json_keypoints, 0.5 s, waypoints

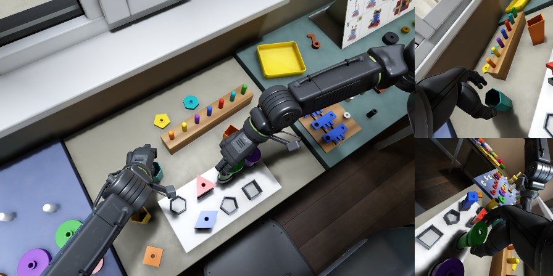R 403 -11 905, -1 0 -100, -4 100 0, 52, tips 12 7 105, 20 73 105, 5 70 105, -9 36 47, -18 35 43. L 515 172 870, 0 0 -100, -86 51 0, 50, tips 12 -8 104, 20 -71 106, 5 -71 105, -8 -34 56, -18 -33 50. Base. Camera 300 172 1535, 29 -24 -93, -54 -84 5
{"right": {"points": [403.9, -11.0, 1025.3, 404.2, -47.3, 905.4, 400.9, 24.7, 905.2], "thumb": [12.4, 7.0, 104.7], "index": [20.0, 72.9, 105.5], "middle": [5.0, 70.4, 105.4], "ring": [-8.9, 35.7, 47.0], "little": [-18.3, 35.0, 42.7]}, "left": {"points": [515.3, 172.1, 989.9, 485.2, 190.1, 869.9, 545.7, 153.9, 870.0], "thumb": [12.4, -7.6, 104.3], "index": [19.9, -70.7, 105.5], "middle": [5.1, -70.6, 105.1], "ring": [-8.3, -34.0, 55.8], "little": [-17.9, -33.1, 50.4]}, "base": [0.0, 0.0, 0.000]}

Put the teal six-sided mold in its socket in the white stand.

{"right": {"points": [405.6, -3.8, 1011.3, 405.5, -30.9, 891.2, 404.9, 23.9, 891.4], "thumb": [14.7, 38.2, 98.0], "index": [17.5, 56.9, 104.1], "middle": [5.7, 57.1, 102.2], "ring": [-8.3, 35.5, 47.4], "little": [-18.1, 35.1, 42.9]}, "left": {"points": [515.2, 172.0, 990.0, 485.3, 190.0, 870.0, 545.6, 154.0, 870.1], "thumb": [12.4, -7.9, 104.3], "index": [20.0, -70.7, 105.5], "middle": [5.1, -70.8, 105.1], "ring": [-8.4, -33.9, 55.9], "little": [-17.7, -33.1, 50.5]}, "base": [-0.1, 0.3, 0.000]}
